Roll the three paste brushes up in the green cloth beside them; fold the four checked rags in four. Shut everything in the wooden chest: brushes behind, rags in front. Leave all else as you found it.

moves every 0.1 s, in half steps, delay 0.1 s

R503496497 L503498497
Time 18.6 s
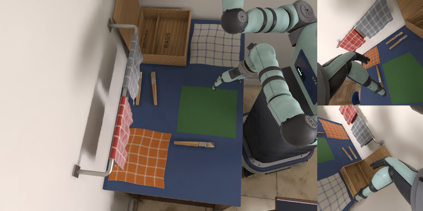C566 R535736480500600500403500476080t513490603i518589604m503590605e548711420 L543759382500600500597500524081t513510603i518411604m503411605e580698316

E509506
L503496500 E532522
L503496500 E564544
E597567
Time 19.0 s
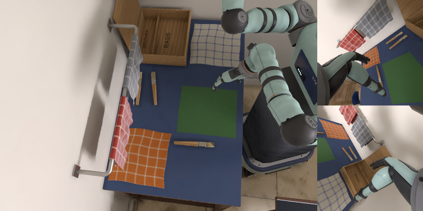C566 R535736480500600500403500476080t513490603i518589604m503590605e548711420 L543759382500600500597500524081t513510603i518411604m503411605e580698316

E621583
E633592
E632591
E616580
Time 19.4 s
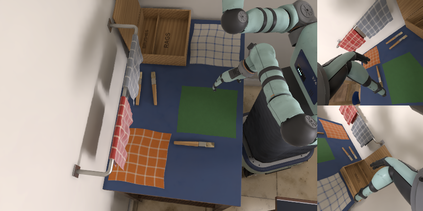C566 R535736480500600500403500476080t513490603i518589604m503590605e548711420 L543759382500600500597500524081t513510603i518411604m503411605e580698316

E588561
E553536
hold
hold
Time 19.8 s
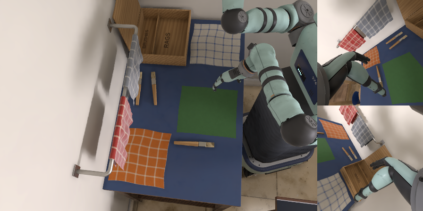C566 R535736480500600500403500476080t513490603i518589604m503590605e548711420 L543759382500600500597500524081t513510603i518411604m503411605e580698316

hold
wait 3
R502498499 L502498499
R502504499e496510499 L502504499e500504500
R500516498e494518499 L500516498e500510502
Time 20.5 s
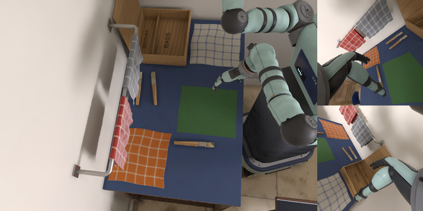C566 R535737480500600500403500476080t513490603i518589604m503590605e548711420 L543759382500600500597500524081t513510603i518411604m503411605e580698316

R500528498e493526496 L500528498e496520501
R500536498e490532498 L500538498500500498500e494528501
R499544498500500498500e486540497 L500548498e489536502
R500548498e486542497 L500548498e487540501
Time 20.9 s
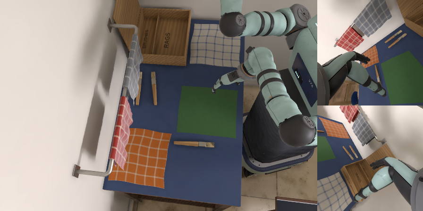C566 R535745479500600499403500476080t513490603i518589604m503590605e545718419 L543767382501600500597499523081t513510603i518411604m503411605e578704316

R502544499e486538497 L500544498e488540499
R502538499e488536499 L502540499e488540499
R502536499e488534499 L504536499e488540499
R504536499e488536499 L504538499e486542497
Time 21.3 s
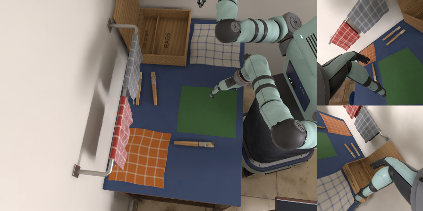C566 R534755479501600500403501476080t513490603i518589604m503590605e543726419 L542778382501600500597499523081t513510603i518411604m503411605e576713316

R502540499e486538499 L502542499e484544498
R502538499e486536497 L500538498e486542499
R502536499e488534497 L502534499e488540497
R504538499e486538499 L504538499e486544497
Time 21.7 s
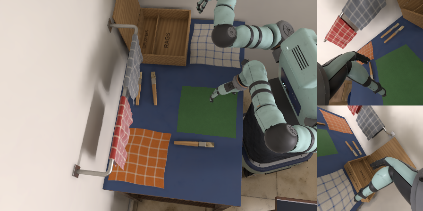C566 R534765479501600500403501476080t513490603i518589604m503590605e540733419 L542787382501600500597499523081t513510603i518411604m503411605e573722316

R502536499e488538499 L502538499e484546496
R502538499e488536499 L502538499e484546498
R504536499e490534500 L504536499e486542499
R506532499e490534498 L502538499500500498500e484546498
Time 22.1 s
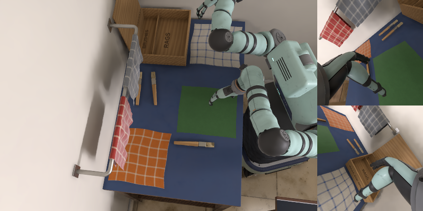C566 R534774479501600500403501476080t513490603i518589604m503590605e539740420 L542797382501600500597499523081t513510603i518411604m503411605e570731316

R506530499e492534498 L495550497501500494500e475558494
R506524499e496530499 L489554495501500494500e469564491
R506514499500500502500e500522500 L491540496501500496500e475554492
R506502499e502510499 L497518497
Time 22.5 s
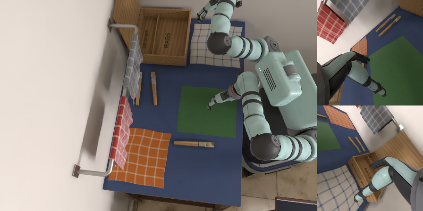C566 R535781479501600500403501476080t513490603i518589604m503590605e539745420 L541808381505600501597495523081t513510603i518411604m503411605e565743314

R508496500
hold
R500498498 L504496501500502502500
L498496502
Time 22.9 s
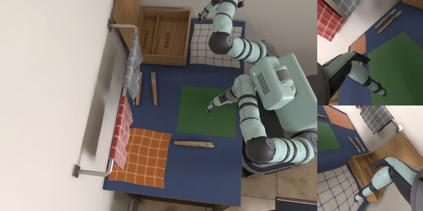C566 R537781480499600499403499476080t513490603i518589604m503590605e540744420 L541810380506600500597494525081t513510603i518411604m503411605e565744314

hold
hold
hold
R504496499
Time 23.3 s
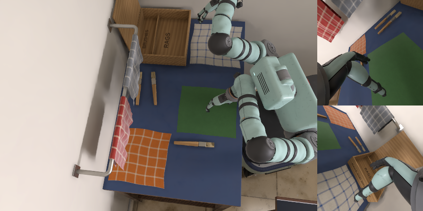C566 R536781480500600499403500476080t513490603i518589604m503590605e539744420 L540810381505600500597495524081t513510603i518411604m503411605e565744314

hold
hold
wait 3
L498498498t500494501i500506501m500506500
L493502496t500489501i500511501m500512500
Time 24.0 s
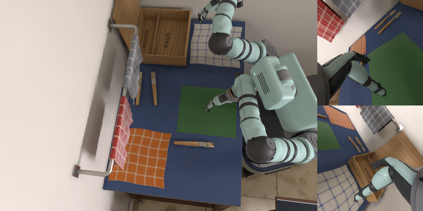C566 R536781480500600499403500476080t513490603i518589604m503590605e539744420 L540810381505600500597495524081t513510603i518411604m503411605e565744314

L485506494t500489501i500512501m500512500
L479508491500498500500t500488500i500511500m500512500
L476508486500494500500i500506500
L477506482500488500500t500490500i500505500m500503500
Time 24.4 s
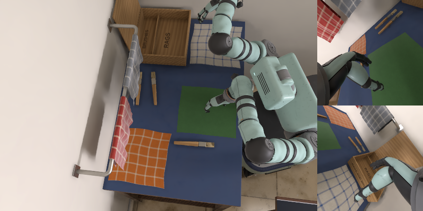C566 R536781480500600499403500476080t513490603i518589604m503590605e539744420 L536812379506600500597495525058t513496605i518426606m503425605e563746313

L479506477500480502500t500498500i500501500m500502500
L480504471500476502500t500498500i500501500
L483504469500472502500t501485498i500510499m500507499
L483504467500470502500t500499500i500501500m500502500
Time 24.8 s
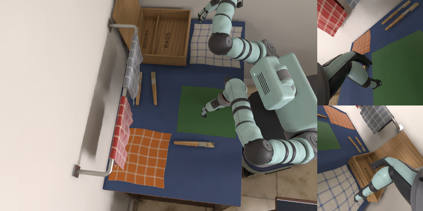C566 R536781480500600499403500476080t513490603i518589604m503590605e539744420 L531813374505600501591495540050t513491605i518429606m504428605e563747312

L483502467498470501500t500494500i500504500m500503500
L483502467498470501500t499506500i500498500m500500501
L483504467500470502500i500499500
L483504467500470502500
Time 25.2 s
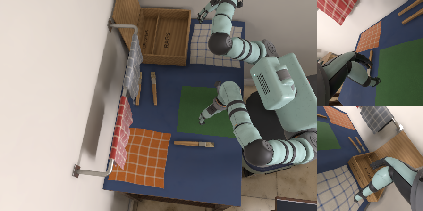C566 R536781480500600499403500476080t513490603i518589604m503590605e539744420 L527814367504600501579496561042t513487604i518433605m504432605e563747312

L483502467498470501500
L483502467498470501500
L483504467500470502500
L481504467500470502500
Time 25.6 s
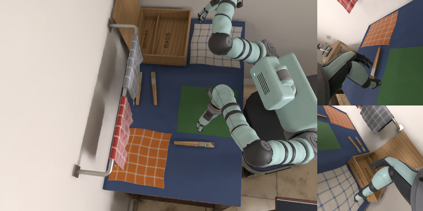C566 R536781480500600499403500476080t513490603i518589604m503590605e539744420 L522816360503600501563497577046t512490604i518432605m504432606e562748311

L483502467498470501500
L483502467498470501500
L483504467499470504500
L483504467500470502500
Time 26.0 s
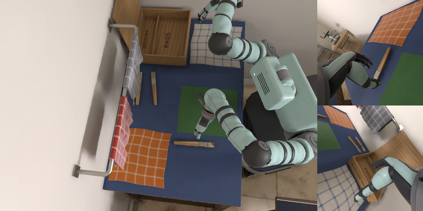C566 R536781480500600499403500476080t513490603i518589604m503590605e539744420 L518817352502600501543498590046t512490604i518431605m504432606e561749311

L483504467498470501500
L483502467498470501500
L484502470500472502500
L486502472500476502500
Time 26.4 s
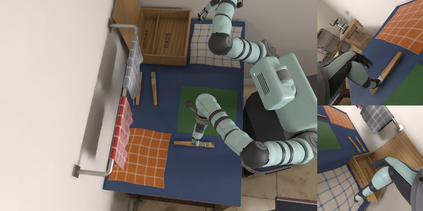C566 R536781480500600499403500476080t513490603i518589604m503590605e539744420 L513818345501600501521499598046t512490604i518431605m504432606e560751311

L489500479498482501500
L495500486500488502500
L499500494500494502500
L501498496
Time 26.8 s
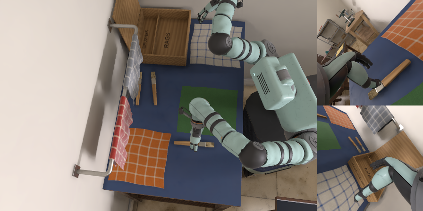C566 R536781480500600499403500476080t513490603i518589604m503590605e539744420 L511819341500600500509500600046t512490604i518431605m504432606e559752311

L502496499500500500500
hold
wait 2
L502496499
L505494497
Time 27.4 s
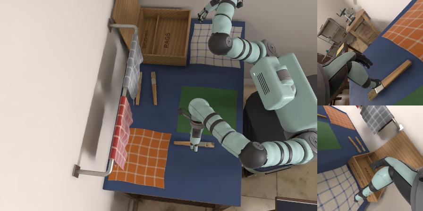C566 R536781480500600499403500476080t513490603i518589604m503590605e539744420 L511819341500600500509500600046t512490604i518431605m504432606e559752311

hold
hold
L502498500
hold
L502502500
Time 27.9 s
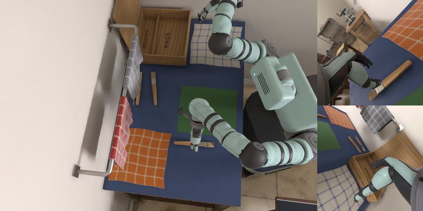C566 R536781480500600499403500476080t513490603i518589604m503590605e539744420 L511819341500600500509500600046t512490604i518431605m504432606e559752311

L503508503
L504516507
L503528513
L505536515
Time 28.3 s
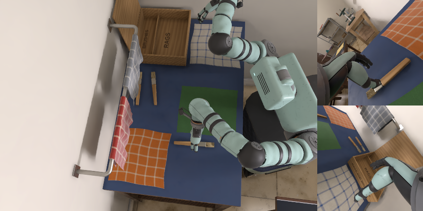C566 R536781480500600499403500476080t513490603i518589604m503590605e539744420 L511823343500600500509500600046t512490604i518431605m504432606e557754312

L505538514
L504534511
L504530507
L503524503e484530498
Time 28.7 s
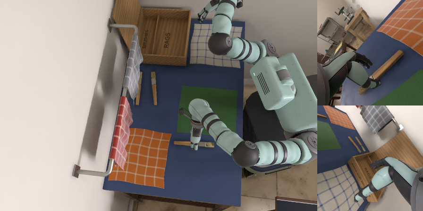C566 R535781480500600499403500476080t513490603i518589604m503590605e539744420 L512831346500600500509500600046t512490604i518431605m504432606e554759314

L502522499e487528495
L503518497e492516500
L502510499e494512501
L502502499
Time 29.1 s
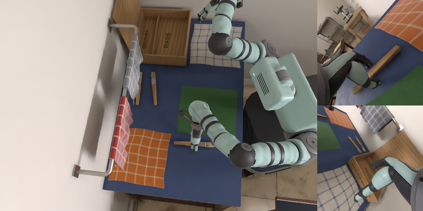C566 R535781480500600499403500476080t513490603i518589604m503590605e540744420 L512836346500600500509500600046t512490604i518431605m504432606e553763313

hold
L502498499
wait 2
Lt500494501i500505500m500506500
hold
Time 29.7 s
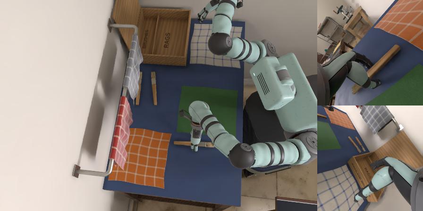C566 R536781480500600499403500476080t513490603i518589604m503590605e539744420 L512836346500600500509500600041t512487605i518434606m504435606e552763313

Lt500495500i500505500m500506499
Lt500495500i500506500m500506500
Lt500495500i500506500m500506500
Li500506500m500505500
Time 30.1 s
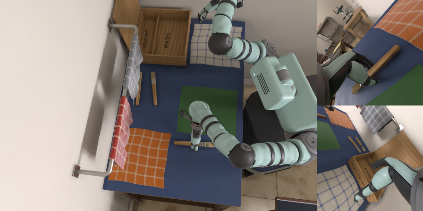C566 R536781480500600499403500476080t513490603i518589604m503590605e539744420 L512836346500600500509500600029t513482605i518440606m504441606e552763313

Lt500495500i500506500m500506500
Lt500495500i500506500m500506500
Lt500495500i500506500m500506500
Lt500495500i500506500
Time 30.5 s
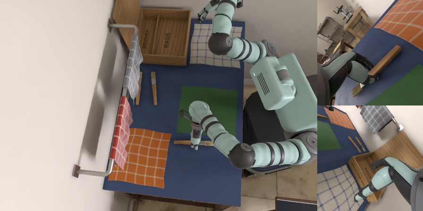C566 R536781480500600499403500476080t513490603i518589604m503590605e539744420 L512836346500600500509500600019t513478605i518447606m504447606e552763313

Lt500497499i500502499m500502499
Lt500493498i500504498m500503498
Lt501488497i500506498m500504498
Lt501487496i500507498
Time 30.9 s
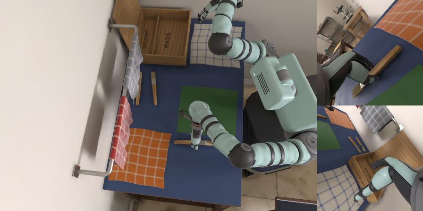C566 R536781480500600499403500476080t513490603i518589604m503590605e539744420 L512836346500600500509500600017t513477605i518448605m503448605e552763313

hold
Lm500505498
hold
hold
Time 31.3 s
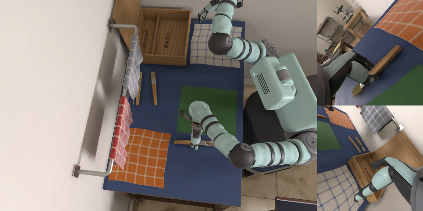C566 R536781480500600499403500476080t513490603i518589604m503590605e539744420 L512836346500600500509500600016t513476604i518448605m503448606e552763313

L502494500
L502488499
L502482499
L502476499
L502474499
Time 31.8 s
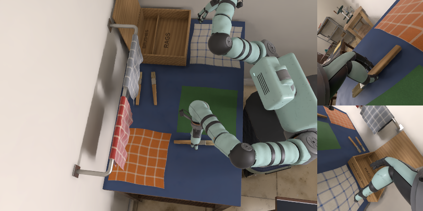C566 R536781480500600499403500476080t513490603i518589604m503590605e539744420 L512834346500600500509500600016t513476604i518448605m503448606e553761313

L502476499
L502480500
L502486500
L502492499
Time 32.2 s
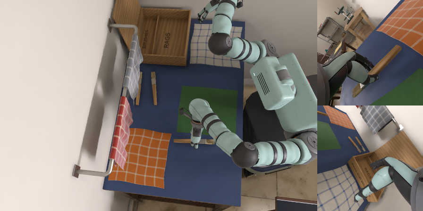C566 R536781480500600499403500476080t513490603i518589604m503590605e539744420 L512830346500600500509500600016t513476604i518448605m503448606e555759313

hold
hold
hold
R504490499 L502490499
R506476499500500502500e502486499 L504474499e511472515
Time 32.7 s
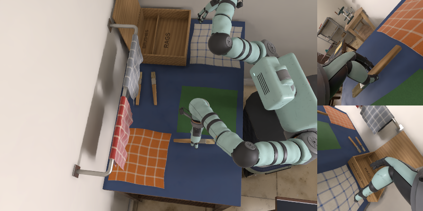C566 R536781480500600499403500476080t513490603i518589604m503590605e540744420 L512829346500600500509500600016t513476604i518448605m503448606e555758313

R508458500e509468498 L506456499500500502500e521446525
R512446501500500502500e509460496 L508440502e523438526
R508442500e507464496 L506440501e521442523
R500446498e505468495 L500448498e519448523
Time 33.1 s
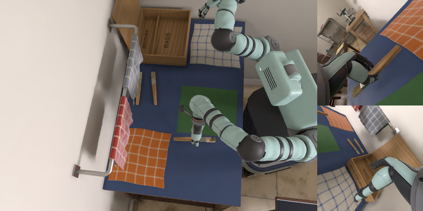C566 R537771480499600499403499476080t513490603i518589604m503590605e544734420 L513818346499600499509501600016t513476604i518448605m503448606e561744319

R497458497e501474494 L499462498i499508497e514458520
R497460497e503474495 L499462498e512460519
R500462498e503476497 L500462498e512462517
R500466498e499482496 L502468499e508468516
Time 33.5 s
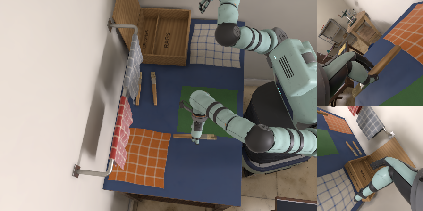C566 R536761480499600499403499476080t513490603i518589604m503590605e545726420 L512809346500600500509500600016t513477604i518448605m503448605e564734323

R499476498500500500500e495490495 L500480498500500500500e504476517
R499492498500500498500e493502494 L500494498500500498500e499492514
L500502498e497504505
R499498498 Le500502500
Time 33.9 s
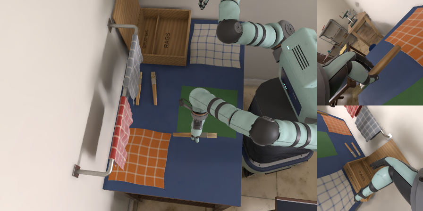C566 R536759480500600499403500476080t513490603i518589604m503590605e545725419 L512807346501600500509500600016t513477604i518448605m503448605e565731326

hold
hold
R506494499 L507496504501504502500
L510500509500510502500
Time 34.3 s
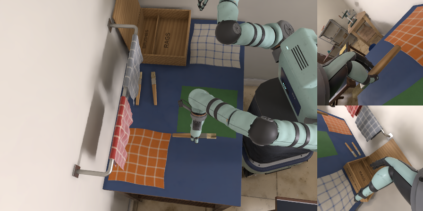C566 R535759479500600499403500476080t513490603i518589604m503590605e545725419 L512807346500600500509500600016t513477604i518448605m503448605e565730325

L513504513500518500500
L516506518500524500500
L520506521500528500500
L521508525500530500500
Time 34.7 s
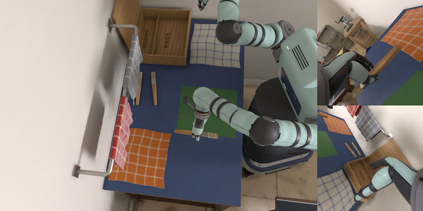C566 R535759480500600499403500476080t513490603i518589604m503590605e545725419 L514809349500600500524500597016t513477604i518448605m503448605e566729325

L521508525502530500500
L521508525502530500500
L521508525500530500500
L521508525500530500500
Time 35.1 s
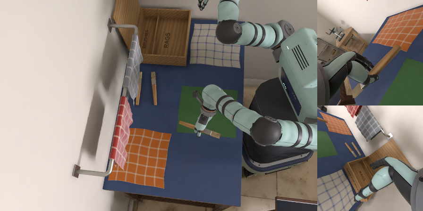C566 R535759480500600499403500476080t513490603i518589604m503590605e545725419 L519812356500600500549500587016t513477604i518448605m503448605e566728325

L521510523500530500500
L521510523500530500500
L521508525500530500500
L521508525502530500500
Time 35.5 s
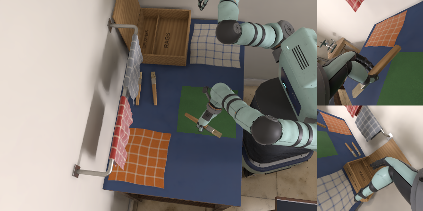C566 R535759480500600499403500476080t513490603i518589604m503590605e545725419 L523814361500600499566501576016t513477604i518448605m503448605e567727326

L521510525502530499500
L519510523500530498500
L519510523500532500500
L521508525500532500500
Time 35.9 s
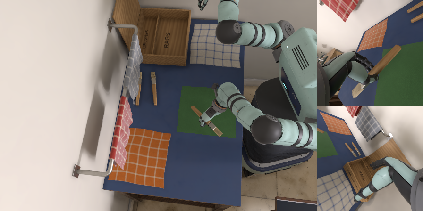C566 R535759480500600499403500476080t513490603i518589604m503590605e545725419 L526817367500600500582500558016t513477604i518448605m503448605e566727326

L521508525500530500500
L521510523502530500500
L521510523502530500500
L521508525500530500500
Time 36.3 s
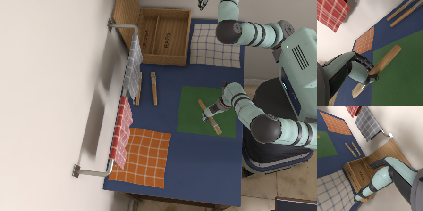C566 R535758480500600499403500476080t513490603i518589604m503590605e545725419 L531820374500600500594500534016t513477604i518448605m503448605e566728327

L521508525500530500500t500488497
L521510525502530500500
L519510523502530500500
L519510523500530500500
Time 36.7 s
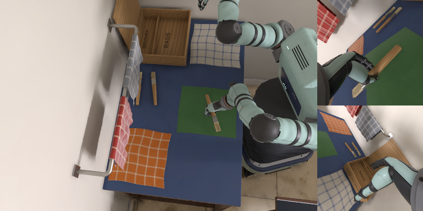C566 R535759480500600499403500476080t513490603i518589604m503590605e545725419 L535823379499600500599501514016t512477604i518448605m503448605e565729328

L521510523500530500500
L519510523502528500500
L516512518502524500500
L511516513500518500500
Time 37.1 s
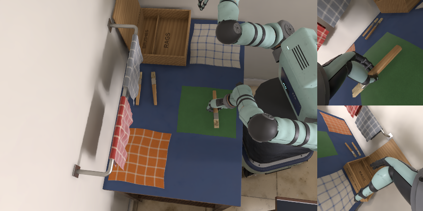C566 R535758480500600499403500476080t513490603i518589604m503590605e545725419 L538826385499600500600501492016t512477604i518448605m503448605e564731329

L507520506
L504524501500502500500
L502524500
L502520499
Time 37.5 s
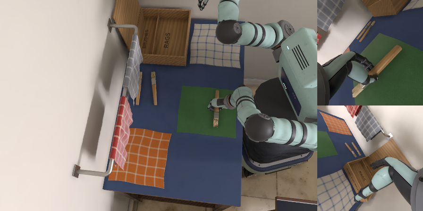C566 R535758480500600499403500476080t513490603i518589604m503590605e545725419 L539831386500600500599500486016t512477604i518448605m503448605e562736330

L502514499
L502508499
L502502499
hold
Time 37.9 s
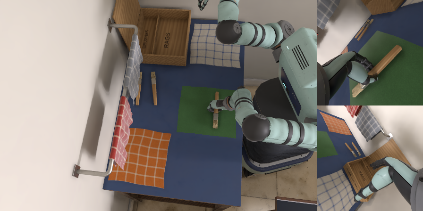C566 R535758480500600499403500476080t513490603i518589604m503590605e545725419 L539835386499600500599501486016t512477604i518448605m503448605e561738331

hold
L502500499
L502502499
hold
hold
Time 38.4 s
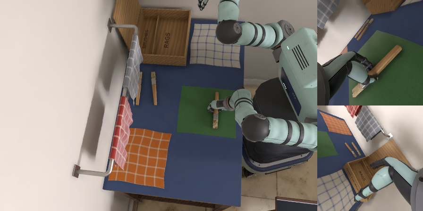C566 R535758480500600499403500476080t513490603i518589604m503590605e545725419 L539836386499600500599501486016t512477604i518448605m503448605e561738331

hold
Lt500494499i500503499m500502499
Lt500499500i500501500m500501500
Lt500501500i500499500m500499500
Lt500501500i500498500m500498500
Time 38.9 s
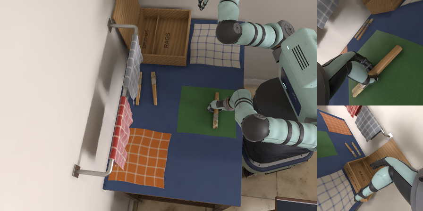C566 R535758480500600499403500476080t513490603i518589604m503590605e545725419 L539836386499600500599501486019t512478605i518448605m503447606e561738331

Lt500502500i500498500m500497500
Lt500502500i500497500m500497500
Lt500506500i500493500m500492500
Lt501503500i500493500
